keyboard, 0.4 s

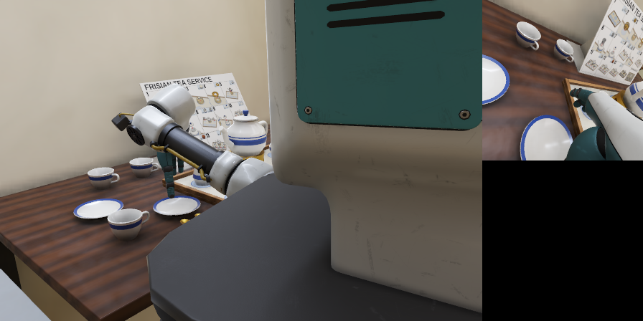R -171 321 865, 0 100 0, -20 0 98, 96, tips 15 -14 122, 25 133 108, 4 127 120, -14 125 114, -35 118 91. Base. Camera 396, -1 30 96, 100 2 0

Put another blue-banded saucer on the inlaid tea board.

> f11 s1
